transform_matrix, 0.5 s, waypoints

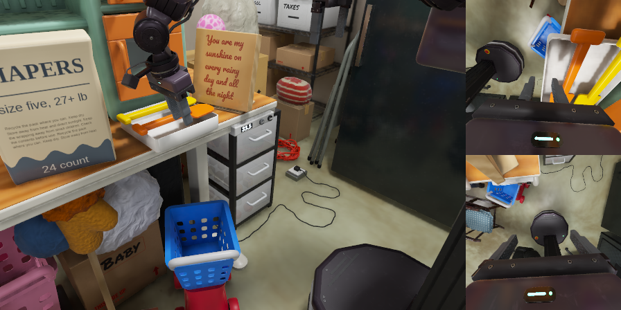R 372 54 1077, 0 0 -100, 0 -100 0, 110. L 492 451 925, 1 -25 -97, 100 3 0, 34. Camera -89 822 1243, 62 -58 -53, -68 -73 0
right matrix: 1.000 0.000 -0.002 0.372 0.000 -1.000 -0.003 0.054 -0.002 0.003 -1.000 1.077; gripper: 0.110
left matrix: -0.025 1.000 0.006 0.492 0.968 0.026 -0.251 0.451 -0.251 -0.001 -0.968 0.925; gripper: 0.034

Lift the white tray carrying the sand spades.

right matrix: 1.000 0.000 -0.001 0.372 0.000 -1.000 -0.002 0.054 -0.001 0.002 -1.000 1.077
left matrix: -0.028 1.000 0.008 0.493 0.928 0.029 -0.372 0.437 -0.372 -0.003 -0.928 0.872
